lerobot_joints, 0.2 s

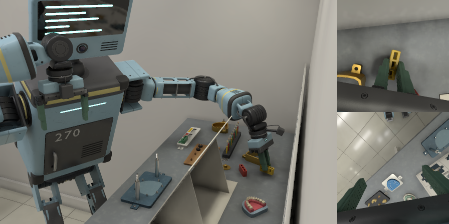R joints 152 37 -85 116 -51 100 -96, 340 -135 334, 0 0 -100, 0 100 0, 110. L joints 94 77 -75 86 -102 66 22, 536 566 37, 33 7 -94, 19 -98 -1, 15. Torso joints 423. Base. Camera 1227 -446 693, -74 57 -35, 61 79 0
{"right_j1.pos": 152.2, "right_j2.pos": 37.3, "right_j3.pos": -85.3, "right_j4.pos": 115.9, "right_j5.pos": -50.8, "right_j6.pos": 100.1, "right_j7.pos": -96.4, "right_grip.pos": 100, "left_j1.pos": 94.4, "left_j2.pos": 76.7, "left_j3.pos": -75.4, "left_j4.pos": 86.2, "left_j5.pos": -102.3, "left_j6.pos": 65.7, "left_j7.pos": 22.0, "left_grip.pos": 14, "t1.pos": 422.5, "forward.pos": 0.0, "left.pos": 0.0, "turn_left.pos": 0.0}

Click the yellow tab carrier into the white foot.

{"right_j1.pos": 152.3, "right_j2.pos": 37.4, "right_j3.pos": -85.2, "right_j4.pos": 116.0, "right_j5.pos": -50.8, "right_j6.pos": 100.1, "right_j7.pos": -96.4, "right_grip.pos": 100, "left_j1.pos": 97.0, "left_j2.pos": 79.2, "left_j3.pos": -72.7, "left_j4.pos": 88.9, "left_j5.pos": -99.4, "left_j6.pos": 70.4, "left_j7.pos": 17.1, "left_grip.pos": 0, "t1.pos": 422.6, "forward.pos": 0.0, "left.pos": 0.0, "turn_left.pos": 0.0}
